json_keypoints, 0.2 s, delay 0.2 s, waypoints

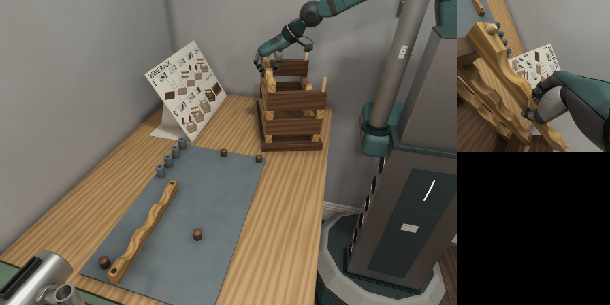R 84 557 1005, 28 16 -95, -33 94 6, 18, tips 16 27 125, 22 60 125, 4 61 124. Base. Camera -934 356 1403, 75 27 -60, 31 -95 -3
{"arm": {"points": [50.2, 538.3, 1118.8, 90.0, 538.9, 1004.0, 77.5, 575.0, 1006.3], "thumb": [15.8, 27.2, 124.5], "index": [21.9, 60.3, 124.9], "middle": [4.1, 60.6, 124.4]}, "base": [0.0, 0.0, 0.000]}

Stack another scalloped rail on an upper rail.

{"arm": {"points": [50.5, 537.7, 1116.9, 87.9, 545.1, 1002.5, 80.1, 567.2, 1003.8], "thumb": [17.2, 51.3, 116.9], "index": [20.1, 47.0, 120.3], "middle": [4.4, 51.3, 120.1]}, "base": [0.2, 0.0, -0.001]}
